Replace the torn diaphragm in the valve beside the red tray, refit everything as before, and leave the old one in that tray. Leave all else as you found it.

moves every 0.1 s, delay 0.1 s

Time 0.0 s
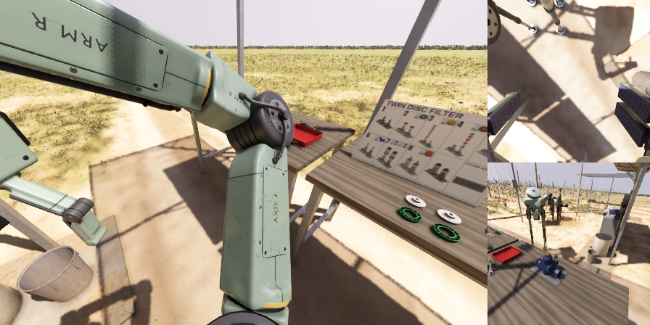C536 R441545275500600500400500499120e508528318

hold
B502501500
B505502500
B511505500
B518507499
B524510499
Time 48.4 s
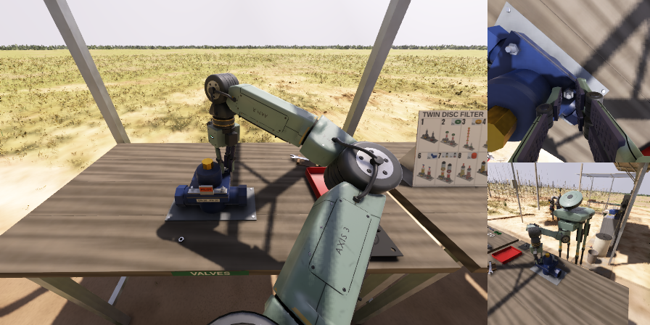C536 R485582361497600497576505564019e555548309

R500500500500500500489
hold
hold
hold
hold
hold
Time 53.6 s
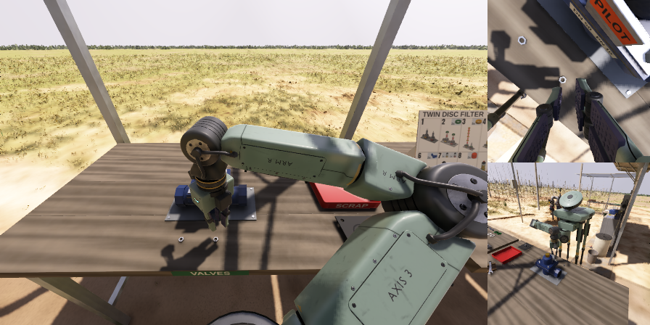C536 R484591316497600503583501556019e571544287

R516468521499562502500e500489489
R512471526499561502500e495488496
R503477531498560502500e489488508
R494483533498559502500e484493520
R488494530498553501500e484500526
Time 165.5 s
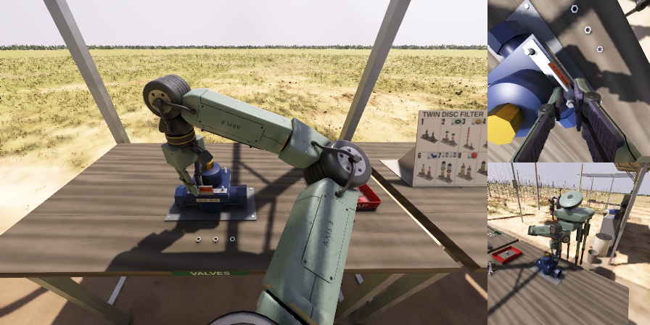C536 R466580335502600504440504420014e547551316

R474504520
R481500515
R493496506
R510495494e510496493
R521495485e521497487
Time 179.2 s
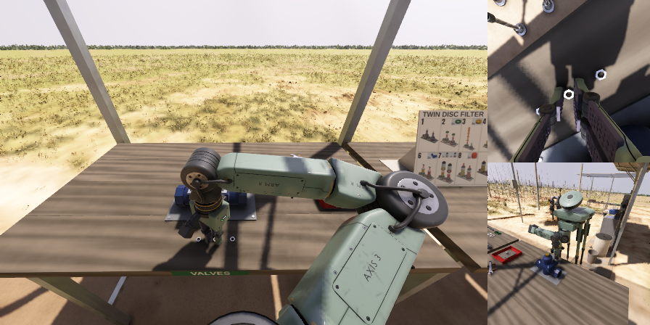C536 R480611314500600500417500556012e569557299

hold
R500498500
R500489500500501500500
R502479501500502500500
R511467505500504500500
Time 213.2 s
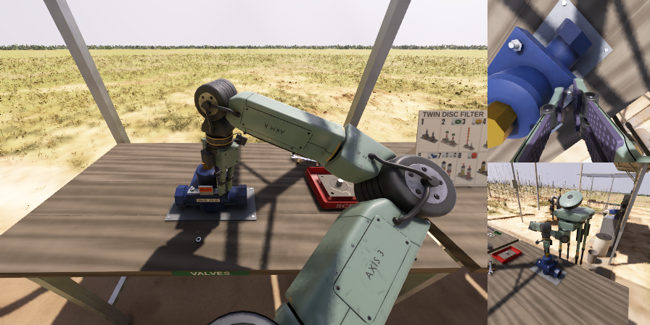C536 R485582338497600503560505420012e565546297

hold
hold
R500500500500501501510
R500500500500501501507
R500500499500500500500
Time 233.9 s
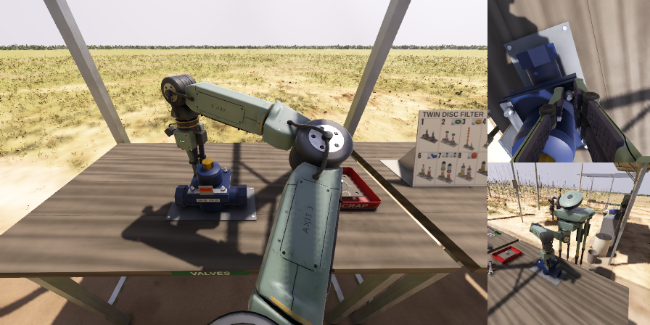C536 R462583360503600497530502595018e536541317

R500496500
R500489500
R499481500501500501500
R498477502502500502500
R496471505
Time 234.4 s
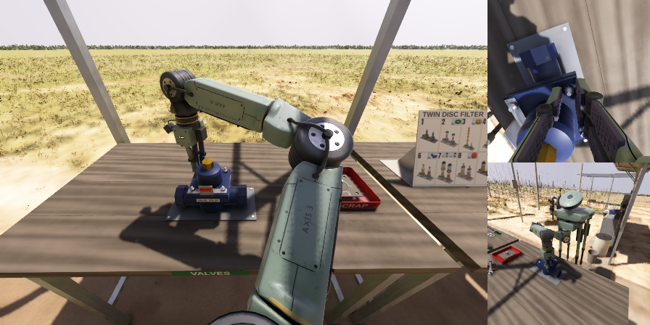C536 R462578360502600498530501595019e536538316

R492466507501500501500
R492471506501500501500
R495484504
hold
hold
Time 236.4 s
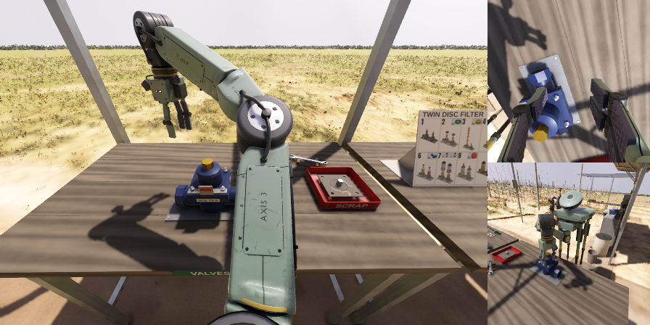C536 R448553374500600500530500595060e509531320

hold
hold
hold
hold
hold
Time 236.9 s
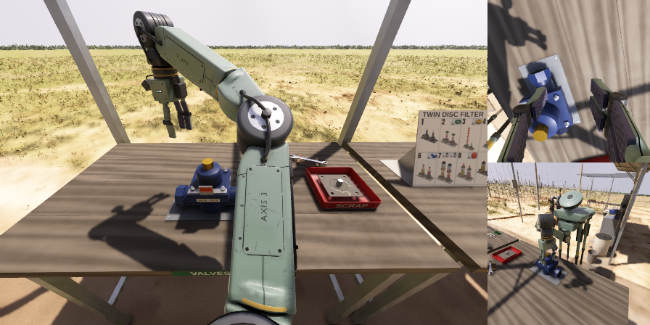C536 R448553374500600500530500595060e509531320

done
